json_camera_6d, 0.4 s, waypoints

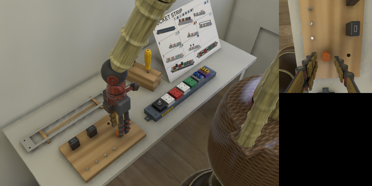R -78 128 992, -1 69 72, -68 -53 50, 43. Base. Camera 879, 0 -69 -72
{"arm": {"position": [-0.078, 0.128, 0.992], "rotation": [-0.731, 0.487, -0.478, -0.682, -0.532, 0.502], "gripper": 0.043}, "base": [0.000, 0.000, 0.000]}

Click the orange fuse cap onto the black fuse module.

{"arm": {"position": [-0.079, 0.147, 1.013], "rotation": [-0.731, 0.485, -0.479, -0.682, -0.532, 0.501], "gripper": 0.043}, "base": [0.000, 0.000, 0.000]}
